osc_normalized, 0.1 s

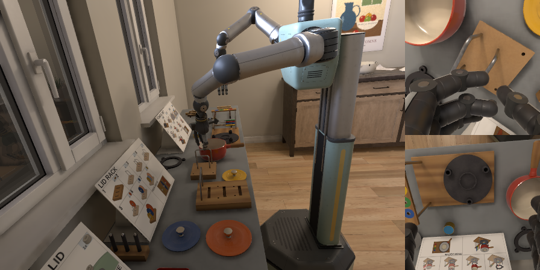R 439 -371 376, 0 0 -100, 0 100 0, 126, tips 0 -75 145, 23 74 147, 0 74 147, -23 74 147. L 564 28 184, 10 -25 -96, -40 88 -27, 4, tips 0 38 145, 23 7 134, 0 16 119, -23 7 134. Base. Camera 413 1145 686, 12 -92 -37, -99 -8 -11

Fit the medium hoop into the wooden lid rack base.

[0.000, 0.000, 0.000, 0.000, 0.000, 0.000, -1.00, 0.000, 0.000, 0.000, 0.000, 0.000, 0.000, 0.000, 0.000, 0.000, 0.000, 0.000, 0.000, -0.001, -0.078, -0.007, -0.026, -0.005, -0.099, 0.94, 0.000, 0.000, 0.000, 0.000, 0.000, 0.000, 0.000, 0.000, 0.000, 0.000, 0.000, 0.000, 0.000, 0.000, 0.000]
